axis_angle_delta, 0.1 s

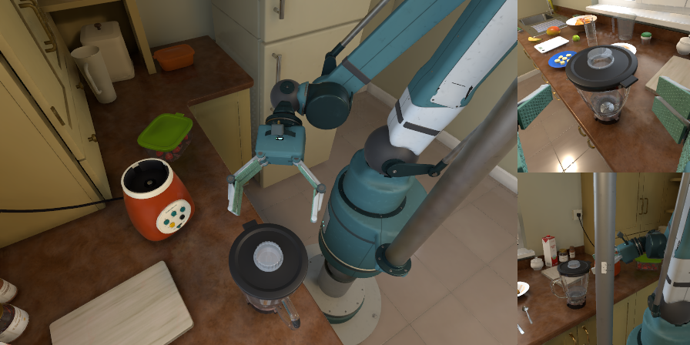R 287 297 217, -12 91 -40, 99 8 -12, 164. Camera 224 622 741, 18 -63 -75, -96 -27 0

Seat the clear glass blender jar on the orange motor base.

position: 0.0 0.0 -0.3; rotation: -0.18 0.66 0.73 0.3; gripper: 16.4
